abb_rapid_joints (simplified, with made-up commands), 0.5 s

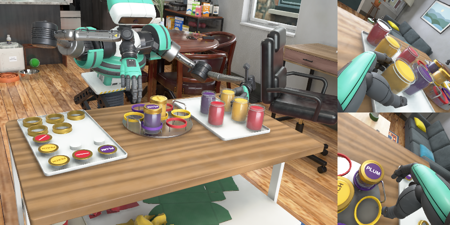R joints 146 58 -115 112 74 -81 79, 580 -253 140, 2 0 -100, 90 -44 2, 70, tips 15 5 124, 24 91 125, 6 90 125, -10 40 66, -22 39 59. L joints 59 42 -25 66 124 -69 4, 640 210 57, -26 -93 -24, -96 27 0, 81, tips 15 1 125, 21 -95 126, 4 -95 126, -13 -95 122, -27 -94 107. Torso joints 119. Base. Camera 1612 -965 580, -71 60 -37, 63 77 6
T_ROB_R: MoveAbsJ [145.7,57.8,-114.9,111.9,74.2,-81.4,78.8], v10, fine, tool0;
T_ROB_R: g_MoveTo 70.2;
T_ROB_R: Set_thumb [15.1,5.1,124.3];
T_ROB_R: Set_index [23.6,90.5,125.4];
T_ROB_R: Set_middle [6.1,90.2,125.3];
T_ROB_R: Set_ring [-10.1,40.2,65.7];
T_ROB_R: Set_little [-21.5,39.4,59.4];
T_ROB_L: MoveAbsJ [58.8,42.4,-25.4,66.4,123.6,-68.9,3.6], v10, fine, tool0;
T_ROB_L: g_MoveTo 80.5;
T_ROB_L: Set_thumb [14.8,0.8,124.5];
T_ROB_L: Set_index [20.6,-94.7,125.7];
T_ROB_L: Set_middle [3.6,-94.7,125.6];
T_ROB_L: Set_ring [-12.8,-95.2,122.1];
T_ROB_L: Set_little [-27.5,-94.2,107.3];
Set_torso [118.8];
Set_base [0.0,0.0,0.0];

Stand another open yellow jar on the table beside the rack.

T_ROB_R: MoveAbsJ [145.7,72.7,-117.6,106.6,68.9,-78.9,65.8], v300, fine, tool0;
T_ROB_R: g_MoveTo 73.1;
T_ROB_R: Set_thumb [15.3,2.8,124.0];
T_ROB_R: Set_index [23.6,91.7,125.1];
T_ROB_R: Set_middle [6.1,91.2,125.5];
T_ROB_R: Set_ring [-10.2,40.3,66.0];
T_ROB_R: Set_little [-21.2,39.5,59.7];
T_ROB_L: MoveAbsJ [58.8,42.4,-25.4,66.5,123.5,-68.8,3.6], v10, fine, tool0;
T_ROB_L: g_MoveTo 48.5;
T_ROB_L: Set_thumb [14.8,-14.6,124.5];
T_ROB_L: Set_index [20.6,-83.4,125.7];
T_ROB_L: Set_middle [3.6,-84.2,124.8];
T_ROB_L: Set_ring [-12.8,-85.4,121.1];
T_ROB_L: Set_little [-27.9,-84.0,109.2];
